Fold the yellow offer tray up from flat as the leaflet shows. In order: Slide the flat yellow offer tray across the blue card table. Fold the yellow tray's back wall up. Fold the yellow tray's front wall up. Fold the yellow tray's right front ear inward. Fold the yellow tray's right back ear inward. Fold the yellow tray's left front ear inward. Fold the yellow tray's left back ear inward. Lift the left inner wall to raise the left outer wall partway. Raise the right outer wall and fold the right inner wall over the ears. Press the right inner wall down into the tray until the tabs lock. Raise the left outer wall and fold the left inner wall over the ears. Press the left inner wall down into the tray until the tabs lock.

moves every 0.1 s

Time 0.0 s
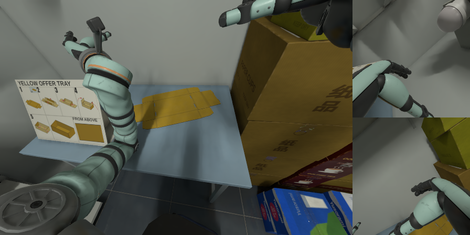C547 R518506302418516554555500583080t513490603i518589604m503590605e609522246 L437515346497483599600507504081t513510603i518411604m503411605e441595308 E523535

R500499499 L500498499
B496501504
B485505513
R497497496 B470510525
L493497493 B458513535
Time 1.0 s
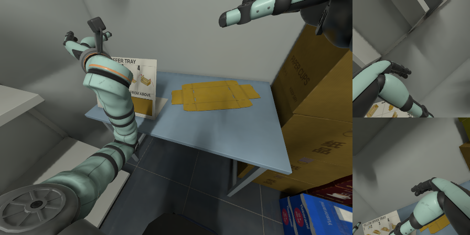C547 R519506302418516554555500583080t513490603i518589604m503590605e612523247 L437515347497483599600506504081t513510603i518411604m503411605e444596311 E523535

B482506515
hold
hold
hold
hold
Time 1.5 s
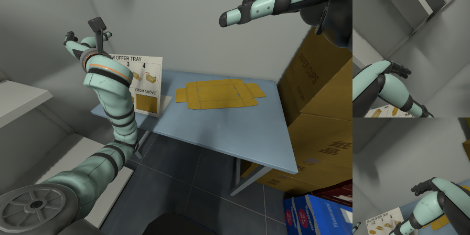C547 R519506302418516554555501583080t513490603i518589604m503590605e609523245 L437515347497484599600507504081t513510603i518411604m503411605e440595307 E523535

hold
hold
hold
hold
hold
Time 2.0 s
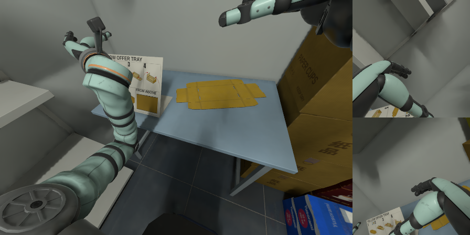C547 R518506302418516554555500583080t513490603i518589604m503590605e609522246 L437515347497483599600507504081t513510603i518411604m503411605e441595308 E523535

hold
E492505
E469519
E440537
E420549
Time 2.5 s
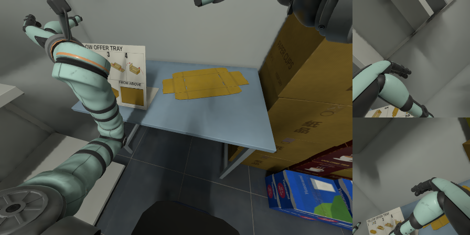C551 R511505304412516545546500589080t513490603i518589604m503590605e607521259 L425514340487483598599507514081t513510603i518411604m503411605e433594302 E517539

E421548
E444534
hold
hold
hold
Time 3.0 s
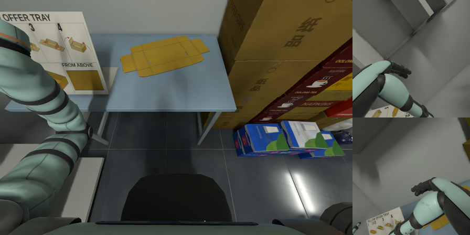C562 R489502307403516519520500598080t513490603i518589604m503590605e594518290 L397511318461483590591507541081t513510603i518411604m503411605e415591284 E500549

hold
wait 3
R499500498499499500500
R497503497496498501500
R494507496492495503500e501506502
R490512493486492504500e501506502
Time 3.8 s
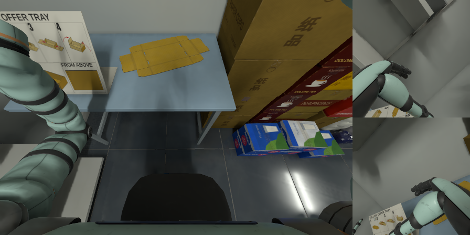C562 R487504307402515514515507599080t513490603i518589604m503590605e594519291 L397511318460483590591507541081t513510603i518411604m503411605e415591284 E500549

R488516490480489506500e501510503
R486518487475487509500e502512503
R484519483468485511500e501514504
R484517480461484514500e501518505
R486511479455484517500e501519504
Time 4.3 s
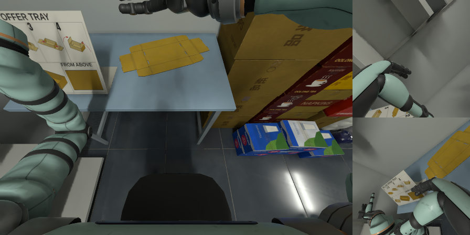C562 R480512299401500488490551586080t513490603i518589604m503590605e594525293 L397511318460483590591507541081t513510603i518411604m503411605e415591284 E500549

R488504479449484519500e501520504
R491497483443485522500e501522504
R495489493437488524500e501525504
R500483506432490526500e500526503
R504482520428493528500e501526502
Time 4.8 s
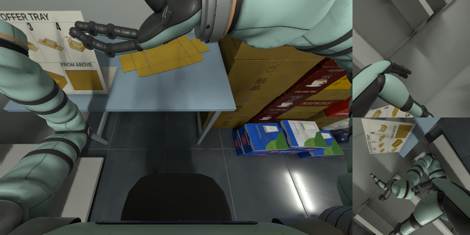C562 R476509294419442500442580483080t513490603i518589604m503590605e594535295 L397511318460483590591507541081t513510603i518411604m503411605e415591283 E500549

R509486537426496529500
R514495551426499529500e499531501
R518508563427503530500e499530500
R522525569429507529500e499530499
R526542569431510528500e500528498
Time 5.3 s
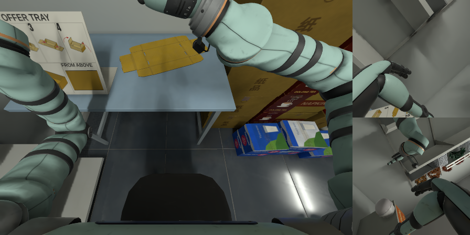C562 R485511326451465580425470441080t513490603i518589604m503590605e595549295 L397511318460483590591507541081t513510603i518411604m503411605e415591283 E500549

R528557563435514527500e500526497
R530568553440517524500e499524496
R530573540446519520500e500521496
R528574527451520517500e499519496
R526571516457520513500e498517496
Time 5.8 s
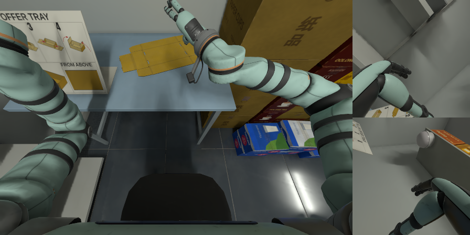C562 R501551353476548584448420531080t513490603i518589604m503590605e595561292 L397511318460483590591507541081t513510603i518411604m503411605e415591283 E500549

R524563507464518510500e499514496
R521554500471516507500e499512497
R517543496477514504500e499509498
R513532495483510502500e498506499
R508519496489507501500e499504499
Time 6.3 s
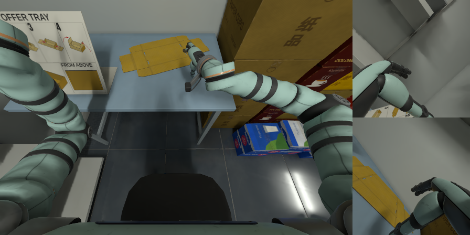C562 R511580353487582555472444578080t513490603i518589604m503590605e595567290 L397511318460483590591507541081t513510603i518411604m503411605e415591283 E500549

R504508497494504500500
hold
R501499499
hold
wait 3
R500497498
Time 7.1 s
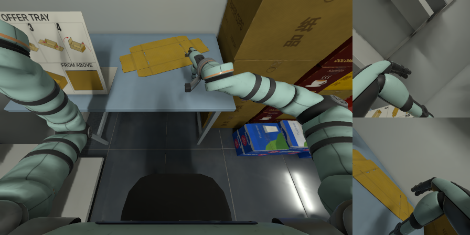C562 R513583353489585551475448581080t513490603i518589604m503590605e595568290 L397511318460483590591507541081t513510603i518411604m503411605e415591283 E500549

R500497497
hold
R500498499
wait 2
L501498499
L503496501501499501500
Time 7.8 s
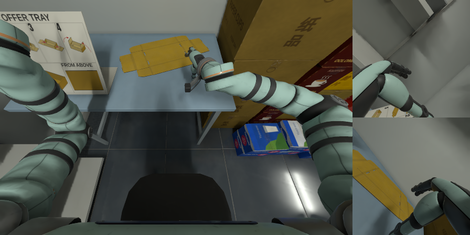C562 R512582352489585551475448581080t513490603i518589604m503590605e595568290 L397511318460483590591507541081t513510603i518411604m503411605e415591283 E500549

L507493503502499503500
L512489505503498506500e493494502
L517486508504497508500e491491503
L522484510506497510500e490489504
L528483511507496513500e489487504
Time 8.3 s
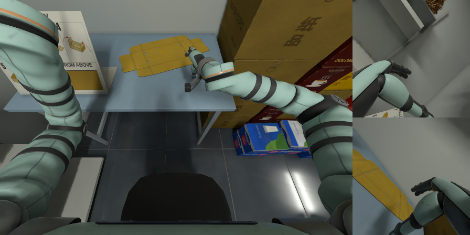C562 R512582352489585551475448581080t513490603i518589604m503590605e595568290 L406504323458470586587516547081t513510603i518411604m503411605e412587285 E500549

L534483512509496516500e487485504
L541483513510496520500e485482503
L547487514512496524500e483480503
L552493515513497529500e481479502
L557502516514499535500e479477501
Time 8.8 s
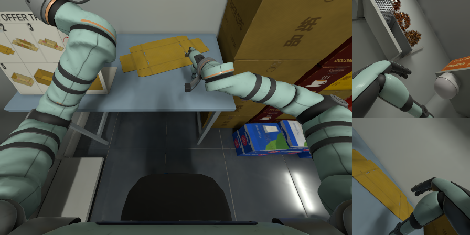C562 R512582352489585551475448581080t513490603i518589604m503590605e595568290 L431497331473437573569539560081t513510603i518411604m503411605e405577288 E500549

L564511515516503541500e478475499
L568521511517510547500e479475497
L567526505513520548500e481480496
L562527499505527545500e486487495
L558527496497531541500e490493495
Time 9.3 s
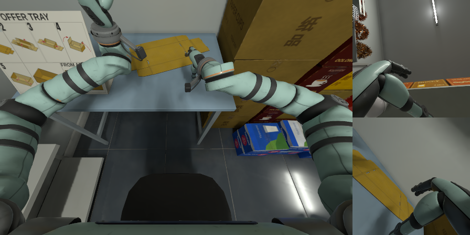C562 R512582352489585551475448581080t513490603i518589604m503590605e595568290 L466508334543427553544568558081t513510603i518411604m503410605e396567286 E500549

L553526493490532537500e493496496
L548528494483531534500e495499497
L541530496476527532500e495500497
L534533499470523529500e495500496
L527535503466518527500e496500496
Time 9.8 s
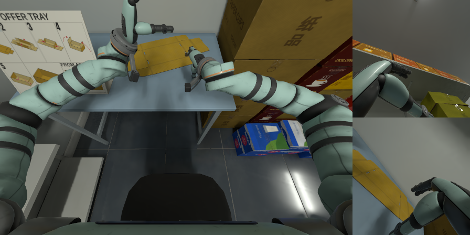C562 R512582352489585551475448581080t513490603i518589604m503590605e595568290 L494529332596492526507600502081t513510603i518411604m503410605e394568284 E500549

L520535506463512524500e496500497
L513537510461505521500e496500497
L508539514461497519500e497499498
L502538517465490518500e498497499
L497538517472485519500e499498500
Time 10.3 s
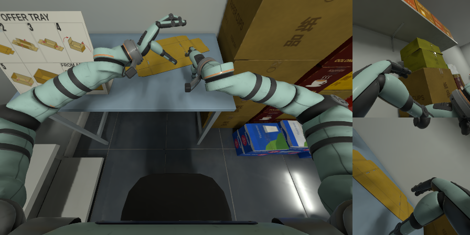C562 R512582352489585551475448581080t513490603i518589604m503590605e595568290 L499551339592537514477579443081t513510603i518411604m503410605e393568283 E500549

L491534520482480519500e501497502
L488532520490478520500e502496504
L485527520498478521500e504495506
L482520519504479522500e505495506
L480513517507480522500e505495506
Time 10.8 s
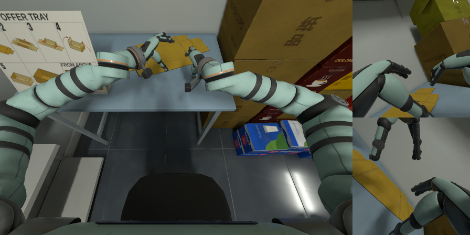C562 R512582352489585551475448581080t513490603i518589604m503590605e595568290 L490570352558571541480561423081t513510603i518411604m503410605e393567284 E500549

L480507514509482521500e506495506
L481502511510484519500e506496506
L483498509510486516500e505497505
L486496507508488513500e505498505
L489495504507491510500e504498504
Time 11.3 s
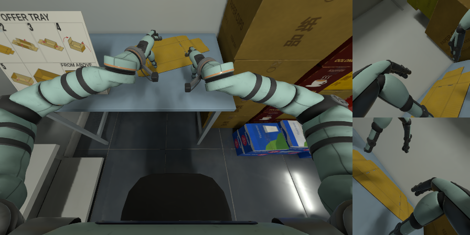C562 R512582352489585551475448581080t513490603i518589604m503590605e595568290 L480571359524574562481567428081t513510603i518411604m503410605e396565287 E500549

L491495502505494507500
L494496501503496505500
hold
L500498499501499501500
hold
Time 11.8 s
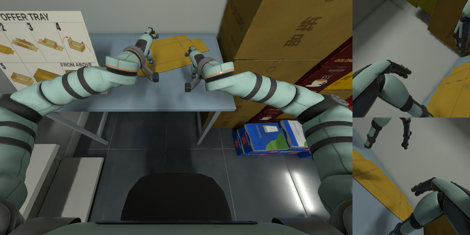C562 R512582352489585551475448581080t513490603i518589604m503590605e595568290 L477570360514572568480569430081t513510603i518411604m503410605e396564288 E500549

hold
hold
hold
L500498498
L500497497
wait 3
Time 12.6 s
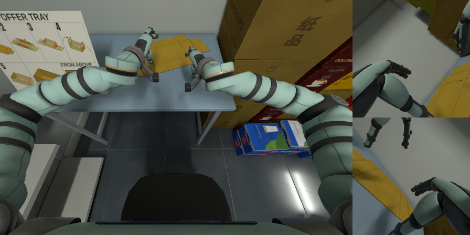C562 R512582352489585551475448581080t513490603i518589604m503590605e595568290 L477569360514572568480569430081t513510603i518411604m503410605e396564287 E500549

L501498499e504510499
Le510530495
Le517545491
Le523549489
Le529548488
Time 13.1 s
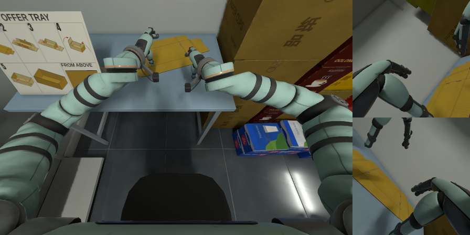C562 R512582352489585551475448581080t513490603i518589604m503590605e595568290 L477569360514573567480569430081t513510603i518411604m503410605e403580284 E500549

Le535547486
Le541543485
Le545538484
Le546530484
Le530517490
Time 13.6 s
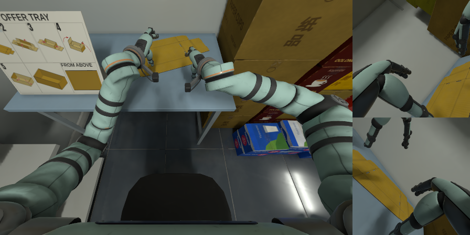C562 R512582352489585551475448581080t513490603i518589604m503590605e595568290 L477570360514573567480569430081t513510603i518411604m503410605e424602276 E500549

hold
hold
hold
Lt500501500i500499500
Lt500505498i500494497m500497498
Lt498512493i500486492m500490494
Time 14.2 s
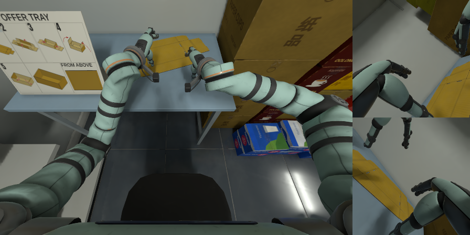C562 R512582352489585551475448581080t513490603i518589604m503590605e595568290 L477569360514572568480569430081t513512603i518410604m503410605e427603275 E500549

Lt499516490i500481488m500483490
Lt499516488i500484488m500483488
Li500489491
Li500494494m500494495
Li500497496m500497498
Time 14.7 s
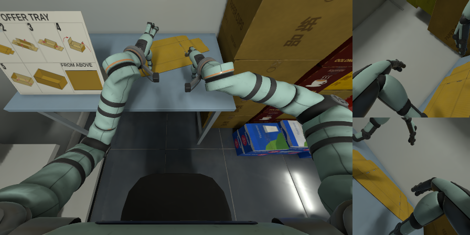C562 R512582352489585551475448581080t513490603i518589604m503590605e595568290 L477569360514572568480569430081t512530590i518391592m503391592e427603275 E500549

Lt501501499
Rt503502501i500502499
Rt526518502i501505498m500506499
Rt547543492i502519489m500515496
Rt547566476i504526483m500526491
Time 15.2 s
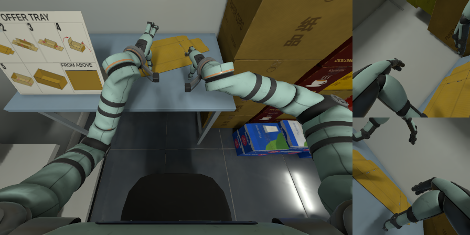C562 R512582352489585551475448581078t537504605i519594602m503596604e595568290 L477569360514572568480569430081t512531589i518390590m503389591e427603275 E500549

Rt519576461i504524482m500527487
Rt493560466i503516486m500520488
Rt483535479i501508492m500511492
Rt488514492i501505494m500507494
Rt493505498i499490505m500497502
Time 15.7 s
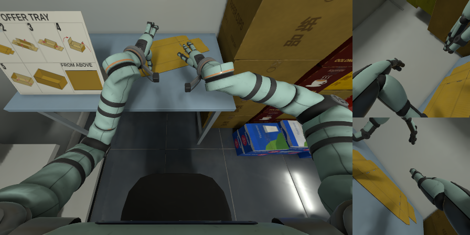C562 R512582352489585551475448581025t553583564i522617586m503625589e595568290 L477569360514572568480569430081t513531589i518390590m503389591e427603275 E500549

Rt499500501i498469509m501476511
Rt501498502i498458506m501455509
Rt502497503i498463495m501453500
Ri499479493m500469494
Rt502498500
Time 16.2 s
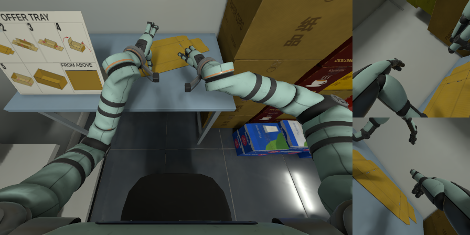C562 R512582352489585551475448581000t552582567i519570589m504575596e595568290 L477569360514572568480569430081t513531589i518390590m503389591e427603275 E500549

Rt501499500m500496498
Rt502498500
R499504507 L498504507499500500500
R496516525498500500500 L496515525497500500500
R494525538496500500500 L494524538496500500500
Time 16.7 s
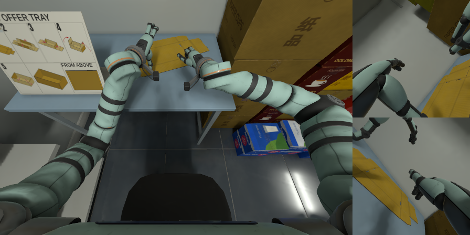C562 R512586358489586550475449582000t554580567i519568588m504571594e592569292 L476573365514574566480567429081t513531589i518390590m503389591e426602277 E500549

R493527542495500501500e480500511 L493527542496500499500
R493526542496499501500e477498512 L493527542496500499500
R494525541496499500500e472499512 L493526541496500500500
R494525541496500500500e467499512 L493525541496500500500
R493526542497500501500e461498512 L494526541496500500500
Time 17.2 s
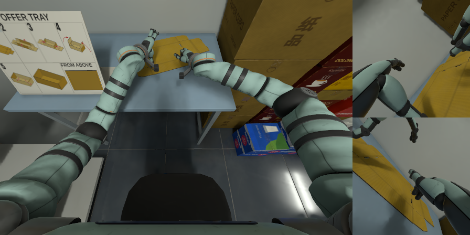C562 R509600378489590542474456586000t554580567i519568588m504571594e579568297 L473587386514579560481562424081t512531589i518390590m503389591e426594284 E500549

R495521534498500500500 L494521533497500500500
R498509516499500500500 L496509516
hold
L501497498
hold
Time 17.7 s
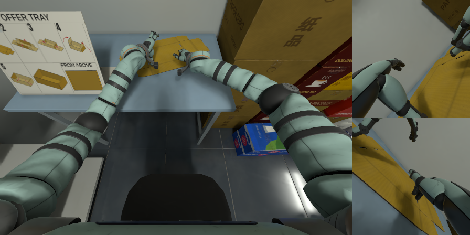C562 R507608390489591539474459588000t554580567i519568588m504571594e571568299 L471595397514581557481559422081t512531589i518390590m503389591e428589289 E500549

hold
hold
R500504499 L500504498
R500510498 L500509498
R500512498 L500512498
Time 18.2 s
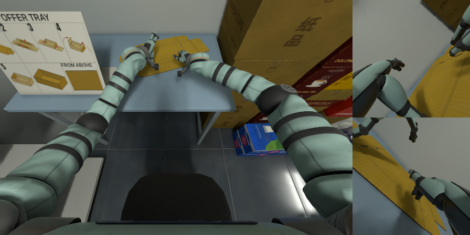C562 R507610390489591539474459588000t554580567i519568588m504571594e570569299 L471598397514581557481559422081t512531589i518390590m503389591e428590288 E500549

R501512499 L501512499
R500512499 L500512499
R500511498 L500511498
R500506498 L500506498
hold
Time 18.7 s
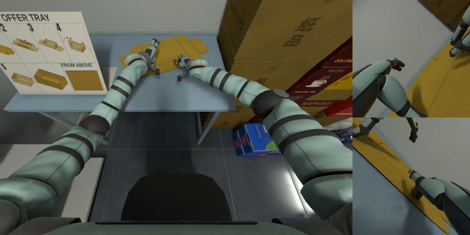C562 R507616390488591540474459587000t554580567i519568588m504572593e568573298 L471604397514581557481559422081t512531589i518390590m503389591e429591288 E500549

hold
Rm500497500
R500502498 Lt500501499
R501503494m500497501 L500503499
R503504488499501500500m500496501 L499504497t501501498
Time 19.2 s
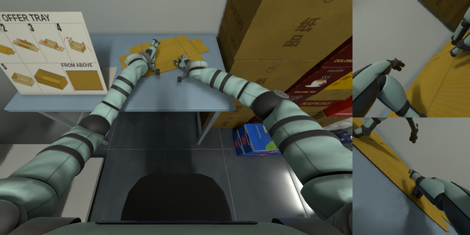C562 R507617389488591540475458587000t554580567i519568588m504575593e569573298 L471604397514581557481559421081t511531589i518390590m503389591e429591288 E500549

R503504481m500494501 L499504493501501500500
R503504476499502500500m500492500 L499503489t503503498
R503504473m500491500e517510492 L499503487t503505497
R503504472499502500500m500490500e516508492 L499503485501500499500
R502504471 L500504484501501499500t502505496
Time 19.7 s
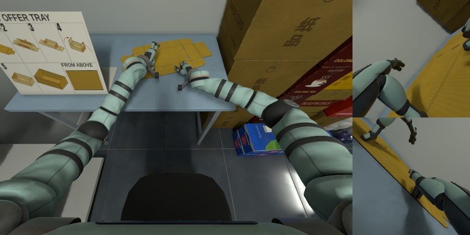C562 R508617377489590541477457588000t554580567i519568588m504575593e578578294 L471604392515581556480558421081t513529591i518390590m503389591e427595284 E500549

R501504470498501499500m500489500 L500504483t502506495
R500504470498502499500m500489500 L499504481t502506495
R500504471m500488500 L499504481t501506495
R500504471498501500500 L499504481501501500500t502507494
R500504471498502500500m501489500e507510491 L499504480
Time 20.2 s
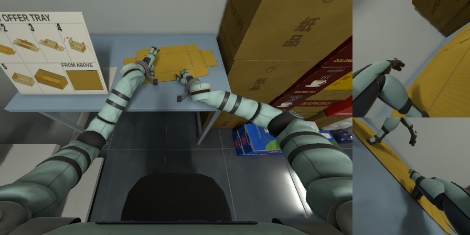C562 R509616362491590542480457588000t554580567i519568588m504572593e584585288 L471604382516582556478558421081t513529591i518390590m503389591e424601278 E500549

R499505471e506510491 L499504478t503508493
R499505470498501500500e504511490 L500504477502501499500t503508492
R499505470498502500500m500490500e503512489 L500504476
R499505470e502513489 L500504474t501506493
R499505470498502499500e501513489 L500503472501501500500t498505494
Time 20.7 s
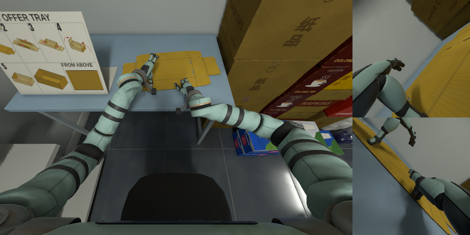C562 R508616345492590542483457589000t554580567i519568588m504571593e587590282 L471604368517581556477558422081t514532588i518390590m503389591e421607269 E500549

R499505471 L500503472
R499505471497502500500 L500503472502501499500
R499505470497502500500 L500503472t499505495
R499505472498502500500 L500502474501501500500
R500505476498502500500e498510490 L500502477501501500500
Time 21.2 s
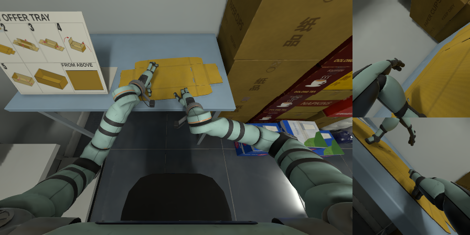C562 R508616332493590542486457589000t554580567i519568588m504571593e587598275 L472604355518581555476558422081t512531588i518390590m503389591e418613259 E500549

R500504482 L500501482t500506496
R500503487498501499500 L500501487
R500503492 L500501493t501506496
L500501497t500506496
Lt499505495
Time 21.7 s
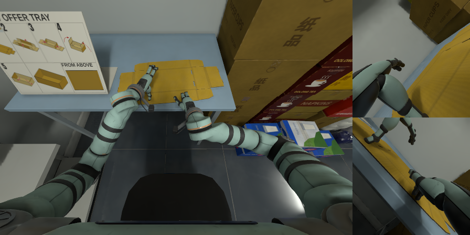C562 R508616326494591542487458590000t554580567i519568588m504569593e586600273 L472603349518581555476558422081t513532589i518390590m503389591e418614254 E500549

Lt500505495
R500503498m500493500 L500501499t499505495
R500498498499500500500e493510483 L500496499t500505495e500495497
R500489498e485514466 L500486499e504487494
R500479498500500500500m499496500e479507460 L500476498502500500500t499504495e507480492
R500472497501500500500m500504500e475500461 L500471497502500500500t498501499e508476494
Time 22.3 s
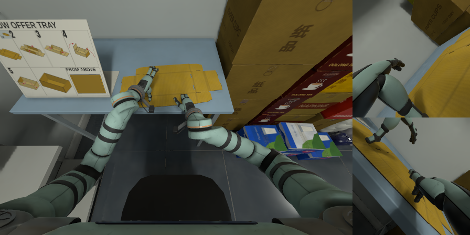C560 R508616329494591541487459590000t554580567i519568588m504563593e580610264 L472603351518581556476559423081t513532589i518390590m503389591e420615255 E500549

R500473498m500507500e476495467 L500473498t499500500e507475496
R500478500m500507500e479490473 L500477500e506476496
R501481500e481487477 L500481501t501500500e505476496
R501481499e482486478 L500482500e505477495
R500481499e479486478 L500481499e505477496
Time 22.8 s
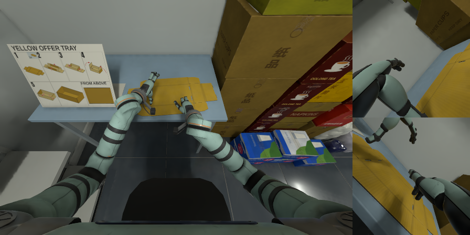C557 R508618336494591541487458590000t554580567i519568588m504570593e568619257 L472605360518580557476560424081t513531589i518390590m503389591e423616260 E500549

R500482499500500500500e476486477 L500482499499500500500e505478496
R500488499e477485476 L500488499e505479494
Re479492479 Le504488495
R500500499 L500500499
hold
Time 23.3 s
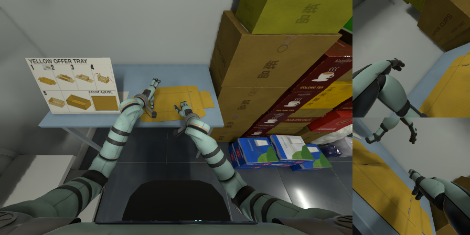C555 R508623341494591541487459590000t554580567i519568588m504570593e558623251 L472610364518581556476559423081t513531589i518390590m503389591e425618263 E500549

hold
hold
R502503514500500500500e509495517 L501506514
R504509530e520488535 L502516529
R505512538e524483541 L502520536
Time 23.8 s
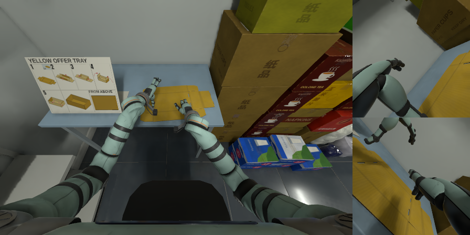C555 R509625348494591541487459590000t554580567i519568588m504570593e562621258 L472614371518581556476559423081t513531589i518390590m503389591e426616267 E500549

R505513538e521480540 L502521537
R506512537e513481534 L502520535
R505510536e503484528 L502518532
R504510536e497484526 L501518523
R505511537e495483526 L500518513
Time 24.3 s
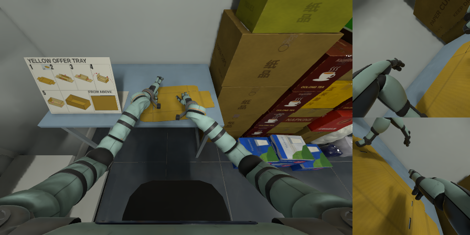C555 R510632366494591540487459590000t554580567i519568588m504570593e566611275 L473625387518581556475559423081t513531589i518390590m503389591e429608279 E500549

R505511537e493481527 L500518505
R504512535 L500516500
R503513524 L500509498
R502514511
R501516504
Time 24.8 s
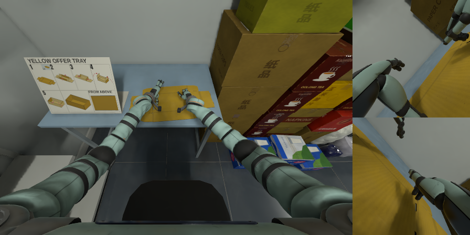C555 R512641384494591540487459590000t554580567i519568588m504570593e562604285 L473632390518581556475559423081t512531589i518390590m503389591e431608280 E500549

R501515501
R500509499
Lt501501499
R500501499
Rm501499501
R500501499
